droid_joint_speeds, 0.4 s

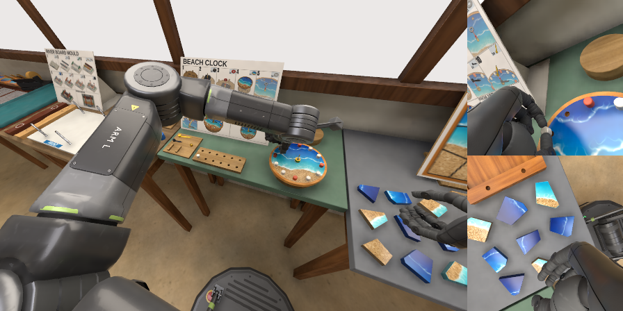R joints 93 74 -70 130 -90 88 31, 435 -271 899, 71 34 -61, -55 -26 -79, 20, tips 15 30 125, 21 65 125, 4 65 125, -13 65 121, -27 67 109. L joints 111 16 -107 95 61 -86 110, 572 47 837, 4 2 -100, -90 -44 -5, 2, tips 17 -34 106, 18 -58 108, 7 -45 65, -10 -42 57, -22 -41 52. Torso joints 176. Base. Camera 158 30 1253, 59 29 -75, 37 -93 -7

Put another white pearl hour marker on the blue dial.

[0.00, 0.00, 0.00, 0.00, 0.00, 0.00, 0.00, 0.79, 0.000, 0.000, 0.000, 0.000, 0.000, 0.000, 0.000, 0.000, 0.000, 0.000, 0.000, 0.000, 0.000, 0.000, 0.000, -0.02, 0.00, -0.01, 0.00, -0.02, 0.01, 0.01, 1.00, 0.000, 0.000, 0.000, 0.000, 0.000, 0.000, 0.000, 0.000, 0.000, 0.000, 0.000, 0.000, 0.000, 0.000, 0.000, 0.000, 0.000, 0.000, 0.000]
